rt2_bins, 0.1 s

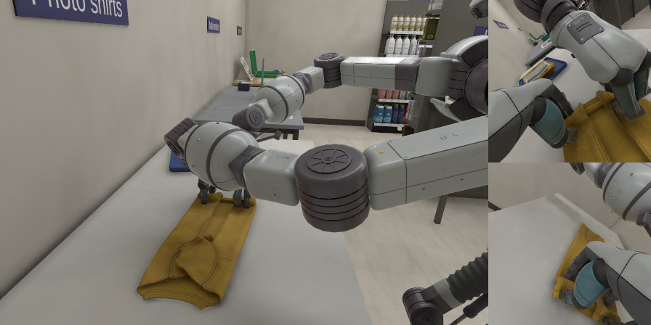R 705 -118 24, 1 0 -100, 9 100 0, 22, tips 21 33 153, 30 75 155, 6 77 154. L 828 -135 23, 0 -1 -100, 10 99 -1, 28, tips 21 -33 153, 30 -80 155, 6 -82 154. Base. Camera 643 790 494, 7 -93 -36, -100 -9 3

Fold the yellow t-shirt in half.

0 128 129 128 128 128 128 225 128 130 128 128 126 128 128 126 128 128 129 128 128 128 128 209 128 127 128 128 129 128 128 129 128 128 128 128
